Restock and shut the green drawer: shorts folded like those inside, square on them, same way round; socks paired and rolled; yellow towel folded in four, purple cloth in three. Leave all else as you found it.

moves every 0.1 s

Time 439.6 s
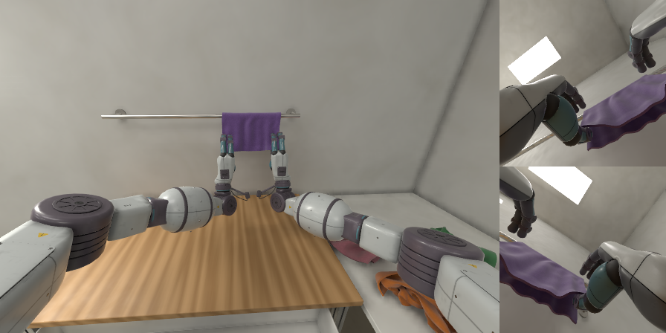C522 R528547441495449586503414449050t521523653i530593655m506593655e597580319 L477548437496448586497586551050t521477653i530407655m506407655e413561321 E497522

hold
hold
hold
hold
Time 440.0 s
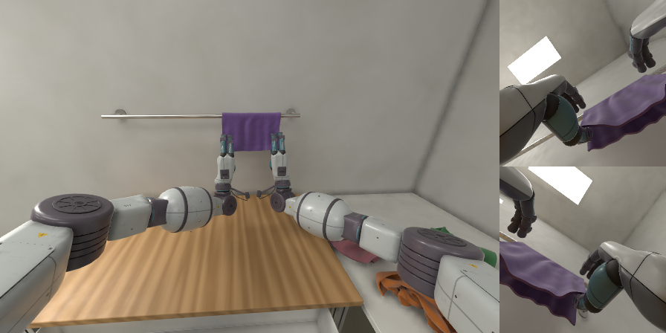C522 R528547441495449586503414449050t521523653i530593655m506593655e597580319 L477548437496448586497586551050t521477653i530407655m506407655e413561321 E497522

hold
hold
hold
hold
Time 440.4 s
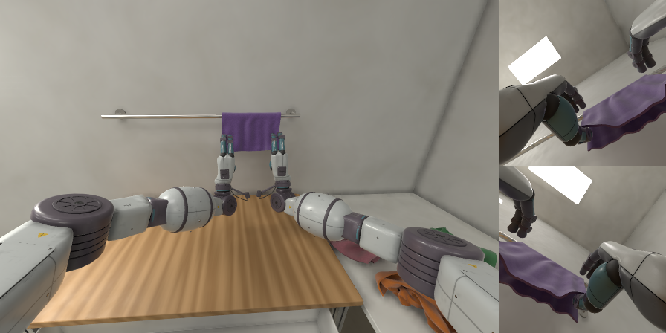C522 R528547441495449586503414449050t521523653i530593655m506593655e597580319 L477548437496448586497586551050t521477653i530407655m506407655e413561321 E497522

hold
hold
hold
R500500499t500502500i500498500m500498500 L500501499t500498500i500502500m500501500
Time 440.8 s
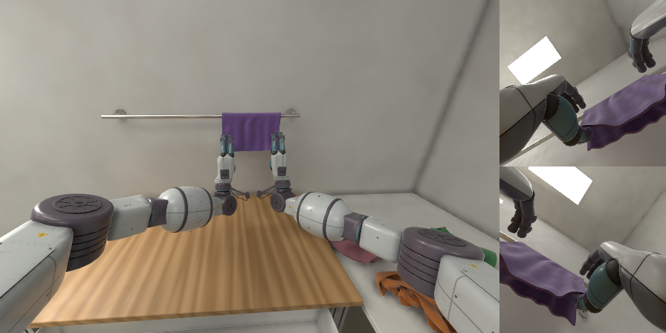C522 R528547441495449586503414449050t521523653i530593655m506593655e597580319 L477548437496448586497586551050t521477653i530407655m506407655e413561321 E497522

R500501499t500504500i500497500 Lt500496500i500503500m500503500
R500502499t501514498i500491499m500495499 L500502499m500502499
R500502499t500502500i500498500m500497500 L500502499t501491499i500506499m500504499
R500502499t500502500i500496500m500495500 L500502499t500498500i500504500m500504500
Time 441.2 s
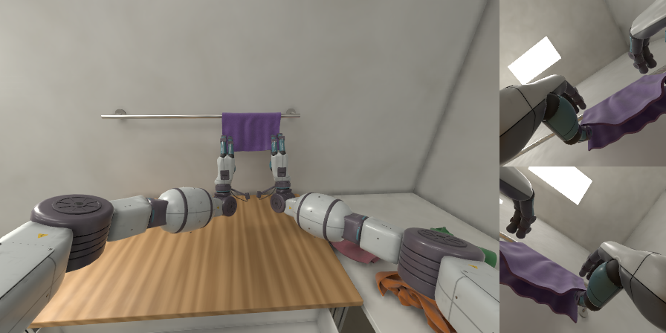C522 R528547440495449586503414449036t522532652i530587654m506589654e597581319 L477548437496448586497586551042t521472653i530410655m506410654e413561321 E497522

R500501499t500502500i500497500m500498500 L500501499t500496500i500506500m500505500
R500501499t501515497i500489498m500495498 L500501499t499498500i500504500m500505500
R500502499t500500501i500499500m500498500 L500501499t500495499i500504499m500502499
R500502499t499499501i500498500m500496500 L500502499t501485497i500510498m500505499
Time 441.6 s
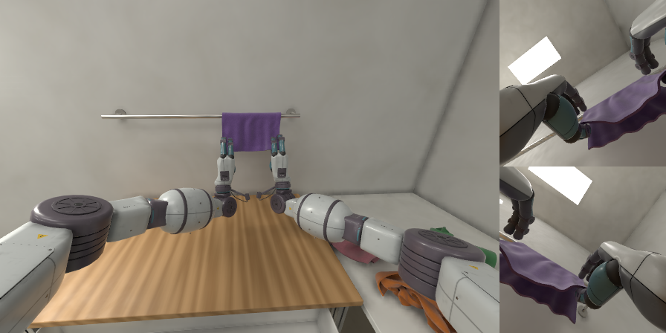C522 R529548440495449586503414449024t522538651i530580653m506585653e597581319 L477549436496448586497586551031t521468653i530416654m506415654e412561321 E497522

R500502499t499498502i500499501m500497501 L500502499t500499500i500503500m500502500
R500502499m500496500 L500502499t500499501i500502501m500504501
R500502499t500504500i500496500m500496500 L500501499t499502502i500501501m500503501
R500501499t500505500i500496500m500496500 L500501499i500504500m500505500
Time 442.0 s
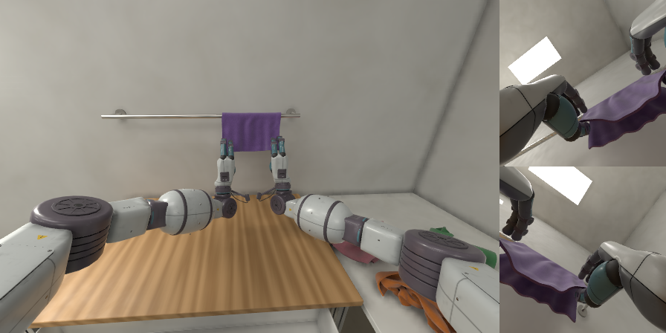C522 R528549439495449586503414449024t522536653i530579654m506581654e598581319 L477550436496448586497586551023t521464653i530421655m506419655e412562321 E497522

R500501499t500505500i500496500m500496500 L500501499t500496500i500505500m500506500
R500502499t500504500i500496500m500496500 L500502499t500495500i500504500m500505500
R501502499t500505500i500496500m500496500 L500502499t500495499m500501500
R501502499t500505500i500496500m500496500 L500502499t501486496i500508497m500504498
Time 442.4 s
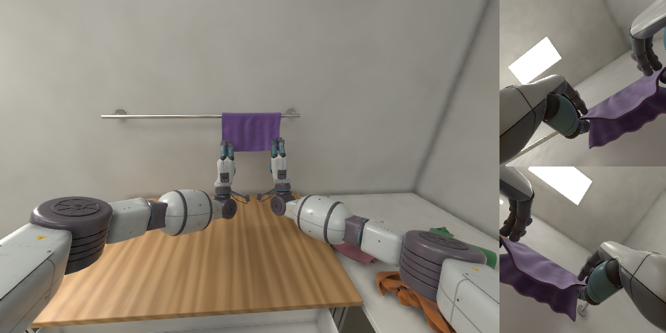C522 R529549439495449586503414449014t522541653i530574654m506576654e598582318 L477550435496448586497586551013t522459653i529426655m506425655e412562321 E497522

R500502499i500496500m500496500 L501501498t500498500i500503500m500503500
R500501498t500505500i500495500m500496500 L501501498t500499501i500503501m500504500
R500500498t499505500i500495500m500496500 Lt499502502m500503501
Rt499505500i500495500m500495500 L500500499t500497500i500505500m500505500
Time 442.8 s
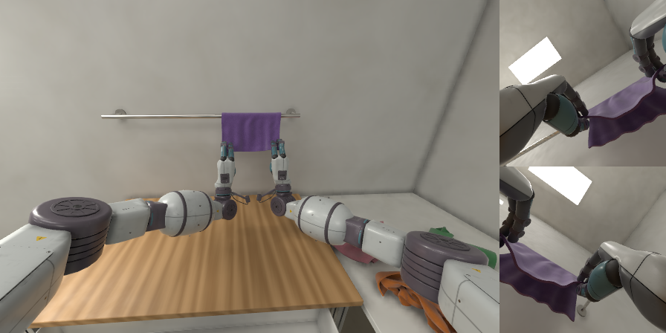C522 R529550438495449586503414449003t522547654i530569655m506571654e599582318 L478551435496448586497586551005t521455653i529430655m506429654e412562321 E497522

Rt500505500i500495500m500495500 Lt500495500i500506500m500505500
Rt500506499i500494499m500495500 Lt500495500i500506500m500505500
Rt500508499i500492499m500495500 Lt500495500i500507499m500505500
Rt500504499i500497499m500495500 Li500507498m500505500
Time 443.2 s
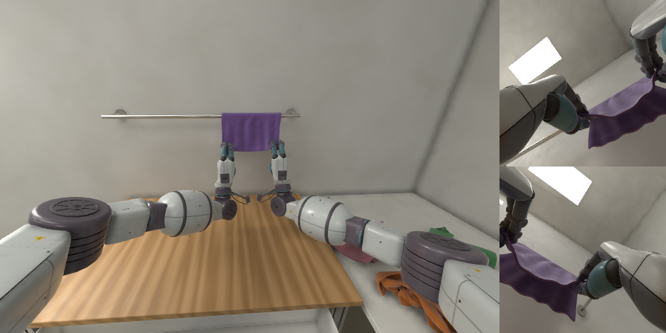C522 R529550438495449586503414449000t521547655i530568656m506566655e599582318 L478551435496448586497586551000t521454654i530433656m506434655e412562321 E497522

Ri500497499m500495500 Lm500503499
Rt502519494i499487495m500495497 Lt502481494i499515495m500505497
Rt503532488i499481492m501492495 Lt504469488i499522491m500508495
Rt505541483i499475489m501490494 Lt505462483i498527488m501511494
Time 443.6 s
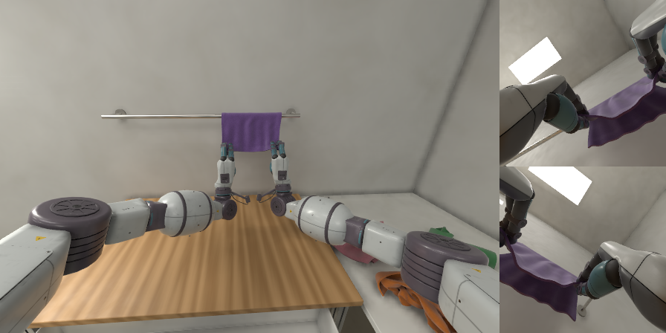C522 R529550438495449586503414449000t521546655i529564655m506562654e599582318 L478551435496448586497586551000t520454654i528434656m506436655e412562321 E497522

Ri499476489
hold
Rt505539483
hold
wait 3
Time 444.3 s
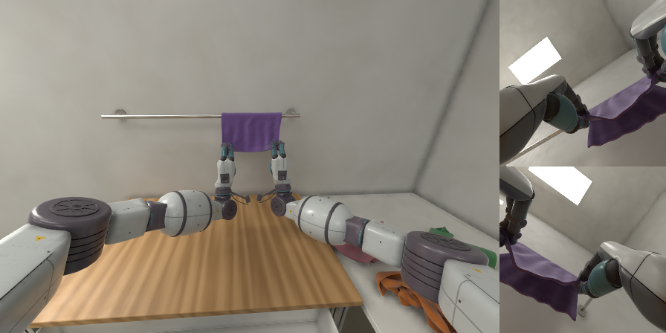C522 R529550438495449586503414449000t521548655i529566656m506563654e599582318 L478551435496448586497586552000t520453654i531436655m507436655e412562321 E497522

R501496493496500500500 L500495494495500499500e487488497
R501491485491500500500 L500490487491500499500
R502486480489500499500 L500484482490500500500
R501486480490500499500e531490486 L501485481489500500500
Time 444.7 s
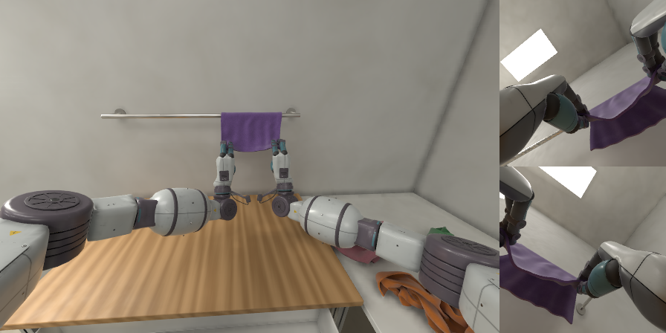C522 R529547434496458591502409458000t521548655i529566656m506563654e608581314 L478548430495458590498591542000t520453654i531436655m507436655e403556319 E497522

R502487482490500499500 L500485483489500499500
R501488484490500499500 L500487485489500499500
R501487484489500499500 L501487486490500500500
R501486484489500499500 L501485485490501500500e480480490
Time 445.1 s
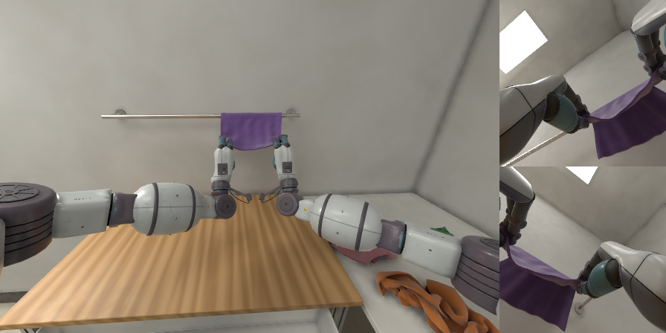C522 R529543427496473596501404473000t521548655i529566656m506562654e619577308 L478543424494473596499596527000t520453654i531436655m507436654e393550314 E497522

R502485483490499499500 L500483484489501500500
R502484484490499499500 L501484484489500499500
R502485485488500500500 L500485485488500499500
R501483486487500500500e517482492 L500483487487500499500
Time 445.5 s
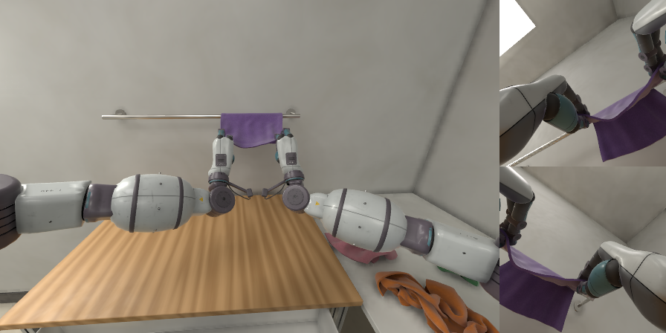C522 R530537420495489599501401489000t521548655i529566656m506562654e627573304 L478537417495489599500599511000t520453654i531436655m507436654e385542310 E497522

R501481486486500499500 L500481487486500500500e485477489
R501480485486500499500 L501481486486500500500e486477489
R501480485486500499500 L501479485486500499500e487478489
R502481486486500499500 L500481486485500499500e488478489
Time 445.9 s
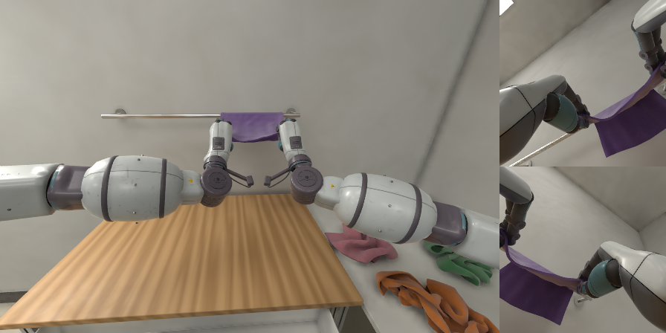C522 R530529414495510599500400510000t521548655i529565656m506562654e633563301 L478529411494510599500600490000t520453654i531437655m507436654e379533305 E497522

R501480487486500499500e506484496 L500481487485500499500e490477489
R502480487486500499500e508475495 L500481487486500499500e493477489
R501485487485500499500e509469496 L500484487486500499500e493478490
R502482486486500499500 L501482486486500499500e494477490
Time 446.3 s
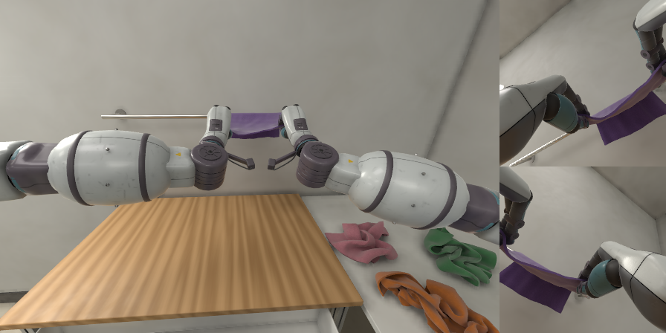C522 R531523409495530595499405530000t521548655i530565656m506562654e636553299 L478522406495530595502595470000t520453654i531437655m507437654e375524301 E497522

R501485486485500499500 L501485485485500499500e495477490
R502484486484500499500 L500485486484500499500
R501485486484500499500 L500485486484500499500
R501486485484500499500 L501485485484500499500
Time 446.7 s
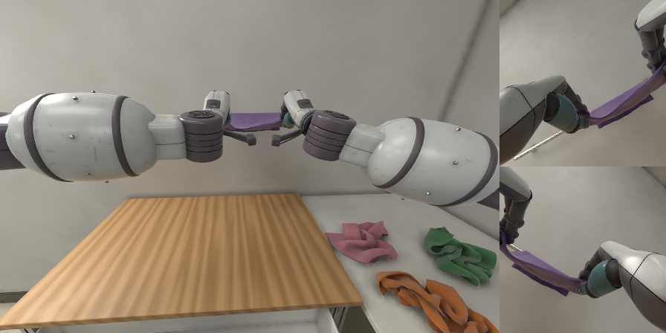C522 R531518402496550586498413550000t521548655i530565656m506562654e638542298 L479517399496550586503586450000t520453654i531437655m507437654e373515297 E497522

R501486486484500499500 L501487485484500500500e500476491
R502488486484500499500 L501489485484500500500e501476491
R502491486484500499500 L500490486485500499500e502479492
R501493486485500499500 L500493486485500499500
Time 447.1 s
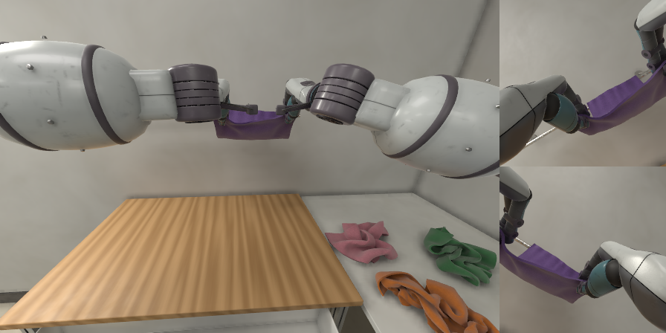C522 R532514395496568573496427568000t521548655i530565656m506562653e637533298 L479513392496568573503573432000t520453654i531437655m507437654e374506293 E497522

R500495486486500499500 L500496486486500499500
R500499486488500499500 L500499485487500499500
R499502486489501499500e496487501 L499501486489500499500
R499503486489501500500e497487500 L499502486489500500500
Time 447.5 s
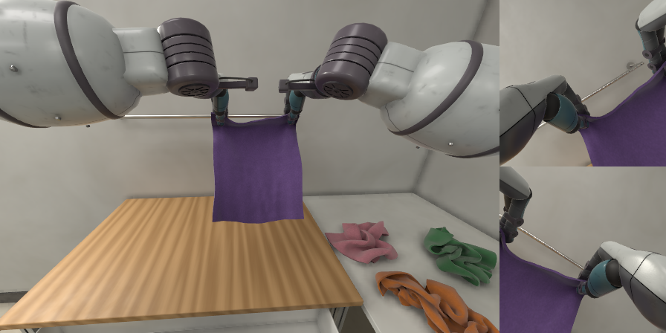C522 R532514389497579561495439579000t521548655i530565656m506562653e636527298 L479513386497580561504561421000t520453654i531437655m507437654e374502291 E497522

R498504486489500500500 L498504486489500500500
R497505486489500499500 L497506486489500499500
R497507486489500499500 L497507486489499499500
R496508485489500499500 L496507485489500500500e499495496
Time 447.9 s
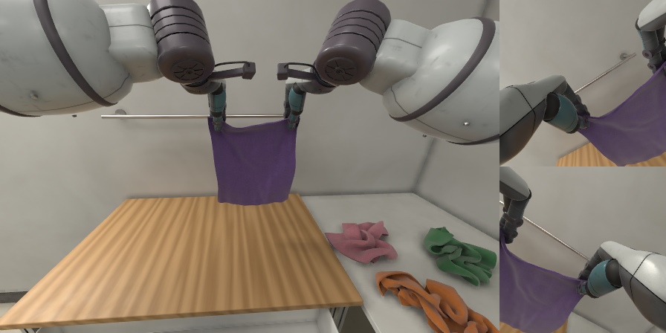C522 R531517382497589546495454589000t521548655i530565656m506562653e635524298 L478516379498589546505546411000t520453654i531437655m507437654e373500290 E497522

R496510484490500499500 L496509484490500500500e497496495
R496511483491500499500 L495511482492500499500e496499495
R495515482492500500500 L494515481492500499500
R493519481492500500500 L493519481492500500500
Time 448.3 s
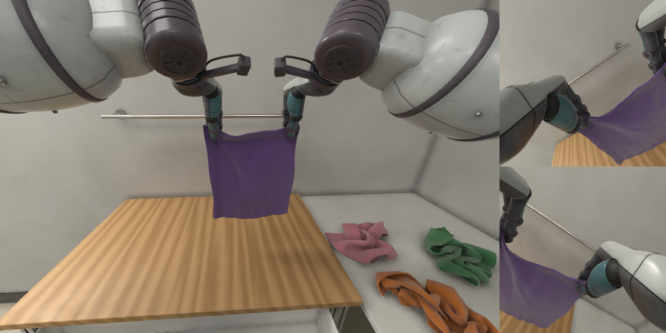C522 R529522374498594534495466594000t521548655i530565656m506561653e634523299 L476522371499594534505534406000t520454654i531437655m507437654e370500288 E497522

R492523481492500499500 L493523481492500500500
R492526480492500499500 L492526481492500500500
R491529480492500500500e498504503 L491529480492500500500e488508492
R490531479492500500500e496503503 L490531478492500500500
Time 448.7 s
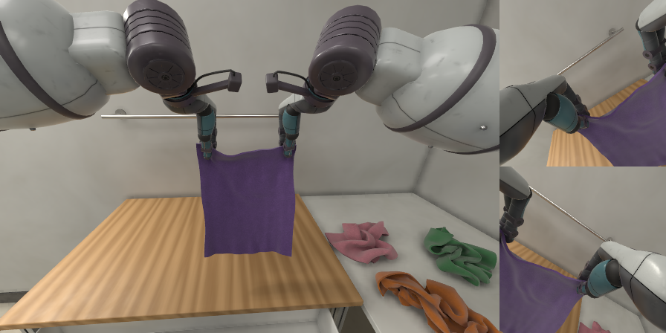C522 R525533365498597524495476597000t521548655i530565655m506561653e633525300 L473533362499597524505524403000t520454654i531437655m507437654e366504285 E497522

R489532478492500499500 L489531477492500499500
R489531479492500499500 L490531479492500499500
R493520487 L493520488494500500500
L498508496
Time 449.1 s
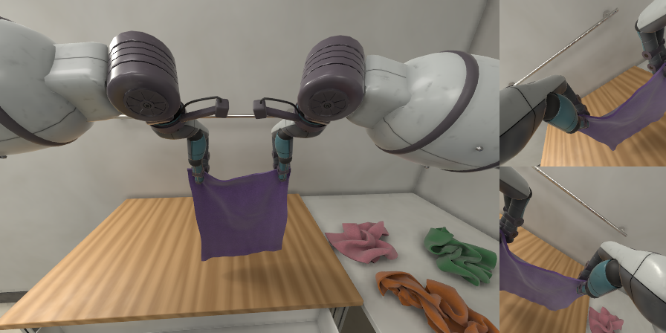C522 R521544357499599515495485599000t521548655i530565655m506561653e632528302 L469544354500599515505515401000t521454654i531437655m507437654e361509282 E497522

R502501500499500500500
hold
L500499500
R499499500
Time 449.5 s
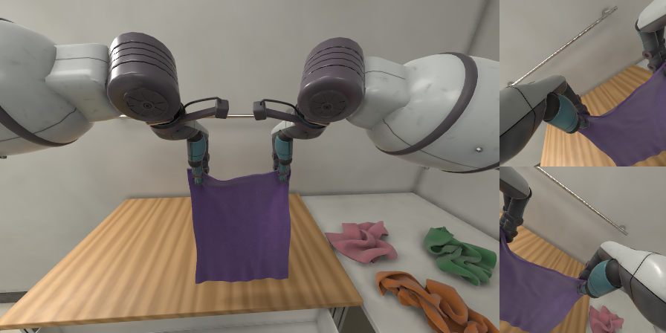C522 R521545356499599514495486599000t521548655i530565655m506561653e632528302 L469545353499599514505514401000t521454654i531437655m507437654e361509282 E497522

R498499500 L498500501
hold
hold
L500499500
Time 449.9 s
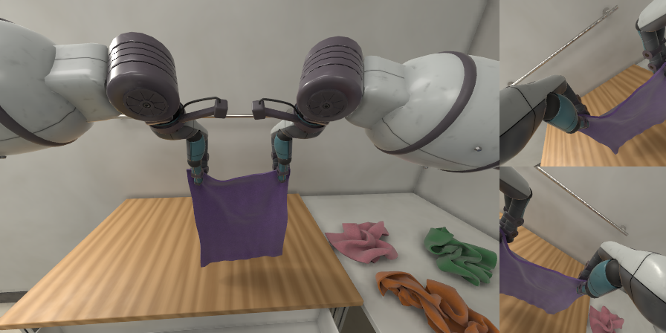C522 R521545356499599514495486599000t521548655i530565655m506561653e632528302 L468545354499599514505514401000t520453654i531437655m507437654e361509282 E497522

hold
hold
hold
E501502
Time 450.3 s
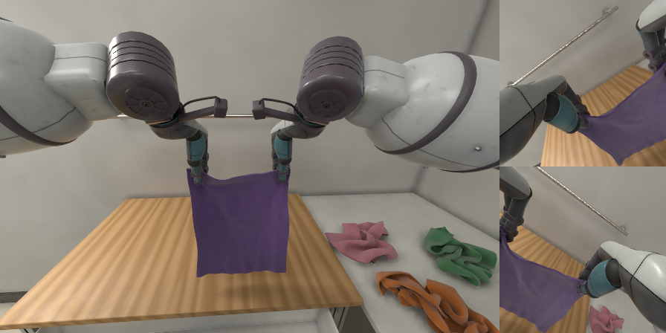C522 R521545356499599514495486599000t521548655i530565655m506561653e632528302 L468544354499599514505514401000t520453654i531437655m507437654e361509282 E497522

E503518
E507545
E510569
E511576
